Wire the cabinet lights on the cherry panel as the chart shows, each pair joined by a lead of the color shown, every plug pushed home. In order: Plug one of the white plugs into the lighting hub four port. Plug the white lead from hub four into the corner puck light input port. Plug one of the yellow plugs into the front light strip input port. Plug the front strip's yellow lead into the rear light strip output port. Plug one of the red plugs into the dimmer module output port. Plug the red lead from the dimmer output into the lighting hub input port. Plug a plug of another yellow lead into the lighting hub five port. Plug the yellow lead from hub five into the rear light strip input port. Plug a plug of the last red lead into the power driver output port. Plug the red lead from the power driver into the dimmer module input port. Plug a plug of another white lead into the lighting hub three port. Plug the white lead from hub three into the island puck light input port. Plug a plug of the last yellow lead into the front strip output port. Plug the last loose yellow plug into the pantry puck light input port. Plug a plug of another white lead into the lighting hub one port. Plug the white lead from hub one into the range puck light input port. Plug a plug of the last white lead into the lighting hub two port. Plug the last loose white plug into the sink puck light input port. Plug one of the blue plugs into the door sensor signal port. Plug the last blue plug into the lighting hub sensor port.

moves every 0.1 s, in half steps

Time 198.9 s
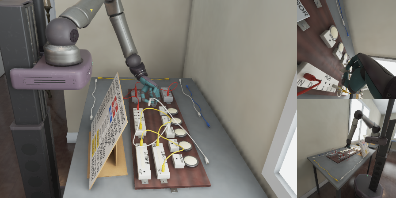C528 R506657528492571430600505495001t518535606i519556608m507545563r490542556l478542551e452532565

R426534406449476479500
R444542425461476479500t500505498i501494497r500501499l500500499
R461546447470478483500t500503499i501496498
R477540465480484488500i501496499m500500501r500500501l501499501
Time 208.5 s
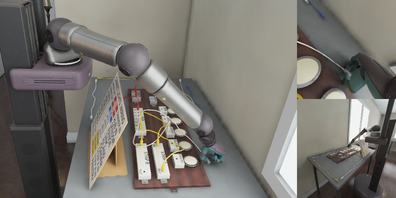C528 R569684461486599500590513542002t518534606i519558607m506543574r490540566l479539560e489569437

Rt501504497i501495497l501500497
Rm500500497r500500497
Rt501506498i501495498m500500497r500500497l501500497
R498500502i501494498m500500497r500500497
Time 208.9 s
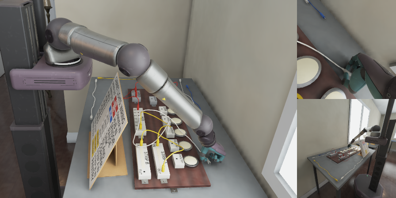C528 R569684461486599500590513542001t518534606i519557607m506543570r490540562l479539556e489569437

R506490506498500510500m500500497r500500497l500500498
R518478512495500522500t501507497i501493498m500500497r500500497l500500498
R527460525497506536500m500500497l500500498
R529446535503514542500i501494497m500500497r500501497l500501498
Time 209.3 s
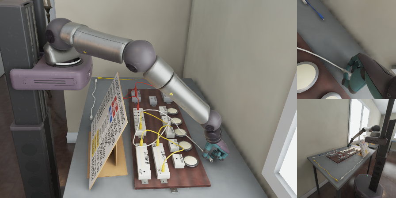C528 R571681463473596499588525540001t518534606i519556608m506543566r491540559l479539553e493568442

R525446543511500538500
R521456543517478528500m500501498l500501499
R521474541516452514500
R525492537508436500500m500501498r499501499l500501499
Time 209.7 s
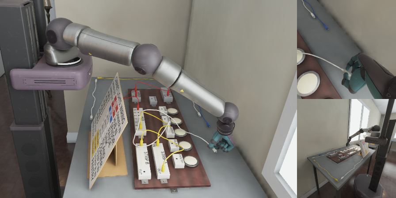C528 R575674470459591501578534553001t518534606i519556608m506544564r491541557l479540552e499573453

R525508537504426488500
R525518541503426478500
R513524550509428472500r500502499l500501499
R500526560515432466500
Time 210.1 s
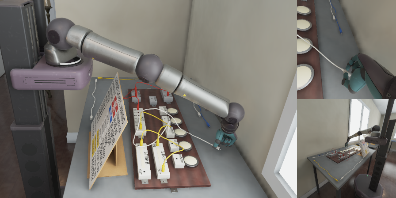C528 R580677476472596489553524581001t518534606i519556608m506545563r490542556l478542551e502585464

R487528560523440469500
R477526555527448471500
R473522543525458477500
R475516529520468481500t501506497i501495497
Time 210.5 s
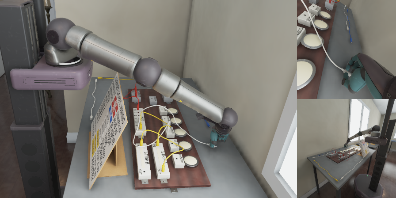C528 R577682485490599497529506595001t518534606i519556608m506545563r490543556l478542551e500588462

R482510518514478486500t500503499i500498499
Rt500499500i500501500
Rt500497501i500503500
Rt500495501i499505500
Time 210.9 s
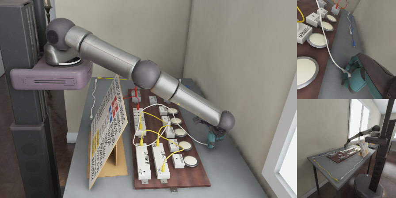C528 R576683487494600501523500597004t517532607i519558608m506545563r490543556l478542551e499589460

Rt500495500i499507499m500499504r500499504l500498503
Rt500498499m500498507l500499503
Ri500503500m500499509r500498507l501498506
Rt500501500l501500504
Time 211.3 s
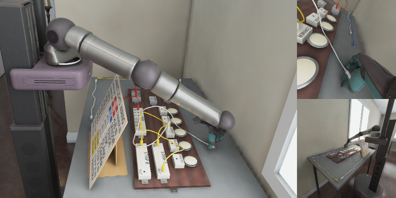C528 R576683487494600501523500597010t517529606i518564608m506543571r490541562l478540555e499590460

Rm500501504r500501503l500500503
R496496500r500500502l500500502
Rm500500502r500500502
hold
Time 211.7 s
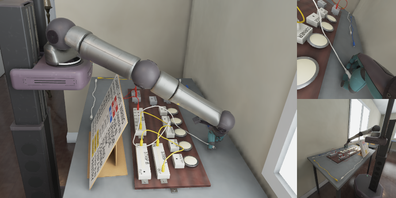C528 R576683487494600501523500597010t518529607i518564608m506543574r490541565l478540558e499589459

Rl500500501
Rr500499501
hold
Rl501499501
hold
hold
R498498500
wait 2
R498494500500514500500
R496490498500530502500
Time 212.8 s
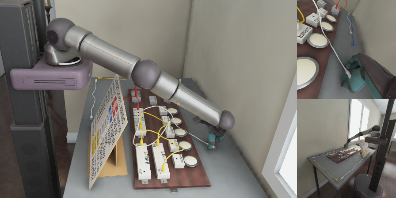C528 R576683487494600501524500597009t518529607i518564608m506543574r490540566l479539560e498589458

R494484496502546504500e482458436
R494482496502558506500e476450433
R494480496504568506500
R494476496504576504500
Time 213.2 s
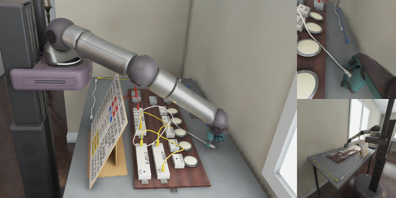C528 R575681486492600504551501586009t518529607i518564608m506543574r490540566l479539560e495581448

R494476496506580504500
R494474494506582502500
R492476496506582502500
R490478496506582500500
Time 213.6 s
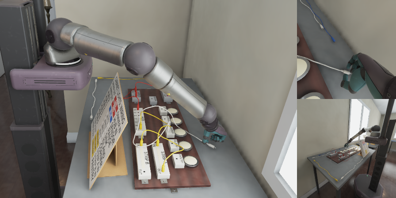C528 R575677486493599510584500555009t518529607i518564608m506543574r490540566l479539560e493568443

R490480498506582500500
R490480498506582500500
R490480500508582498500
R490480502508582498500
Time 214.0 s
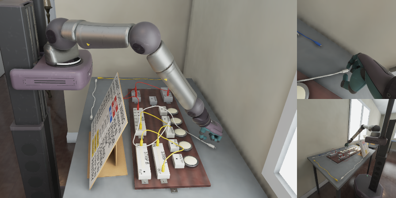C528 R574674486499599517599499512009t518529607i518564608m506543574r490540566l479539560e497554451

R490480502508582498500
R492482504508582498500
R492482508510582496500e525460615
R494484512512582496500e519470609
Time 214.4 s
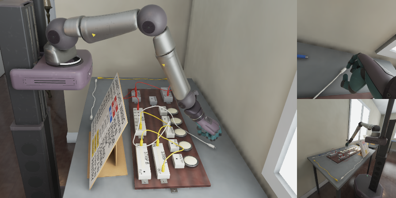C528 R573671487509597521594499466009t518530607i518564608m506543574r490540566l479539560e502544468

R494486516512582494500
R494490520512580494500
R497494522512580492500
R501500522512580492500
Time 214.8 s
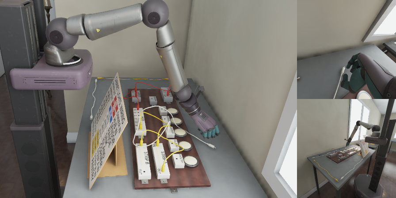C528 R573669489522595521570500428009t518530607i518564608m506543574r490540566l479539560e504542483

R505508522510580490500
R504512520508582490500
R500516516504582492500
R496516512502582494500
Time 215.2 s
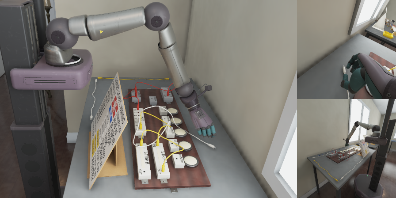C528 R575670492536593512531501405009t518530607i518564608m506543574r490540566l479539560e506547492

R492518506500582498500
R490518504498580498500
R492516504498574500500
R494514504498564498500
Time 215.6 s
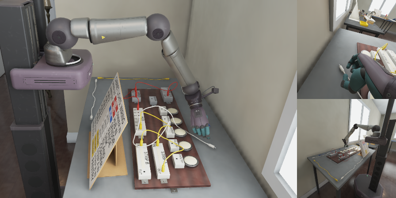C528 R574673492539592495486500401009t518530607i518564608m506543574r490540566l479539560e507558496

R498510502498554498500
R500508502500542498500
R500504500500526498500
R498502498500514500500
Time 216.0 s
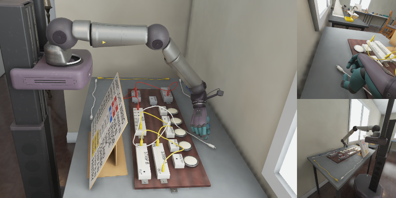C528 R574675492537592484461500408009t518530607i518564608m506543574r490540566l479539560e507567499

hold
hold
hold
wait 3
R500498496
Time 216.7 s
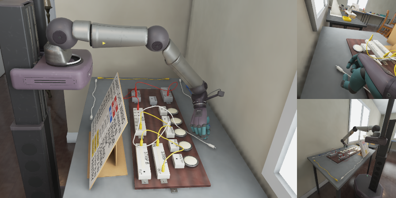C528 R574675492536592483459500409009t518530607i518564608m506543574r490540566l479539560e507568499

hold
hold
hold
hold
R504506492500512492500
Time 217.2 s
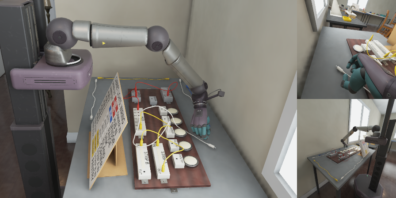C528 R574675491537592483459500409009t518530607i518564608m506543574r490540566l479539560e507568499

R508512484500526484500
R510518480500536480500
R513518478501540478500
R510522480500536480500
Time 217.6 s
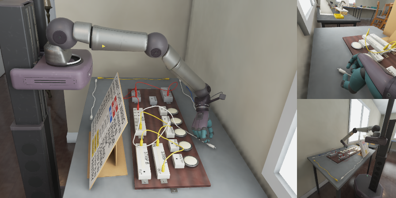C528 R576678488542587476442505418009t518530607i518564608m506543574r490540566l479539560e507574499

R508526482498532482500
R504528488498522488500
R502528492t500505500i500495500
R500524496500504496500
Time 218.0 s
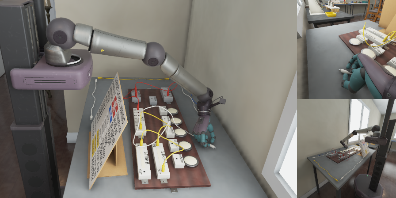C528 R578682486544584470434508426006t518532607i518562608m506543574r490540566l479539560e505584501

R498518498i500495500
Rt500502500i501495500
Ri501495500
Rt500499500i500499500
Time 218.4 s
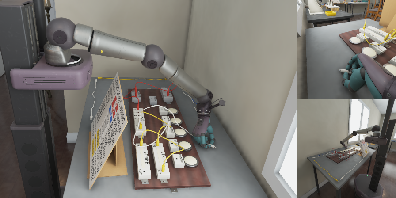C528 R578684486545584470434509426001t518534607i519557609m506543574r490540566l479539560e505587502

R498502498t500501498i500497498m500500499l500500499
Rt501505497i501494497m500500497r500500497l500500498
Rt500506497i501493497l501500497
Rm500500497r500500497
